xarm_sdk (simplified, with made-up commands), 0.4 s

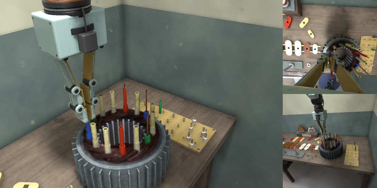R 875 33 220, -1 0 -100, -9 -100 0, 8. Camera 467 335 565, 52 -67 -52, -79 -61 -1
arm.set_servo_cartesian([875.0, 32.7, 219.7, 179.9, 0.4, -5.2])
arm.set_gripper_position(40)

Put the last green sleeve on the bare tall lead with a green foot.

arm.set_servo_cartesian([875.0, 32.8, 217.7, 179.8, 0.1, -5.2])
arm.set_gripper_position(90)
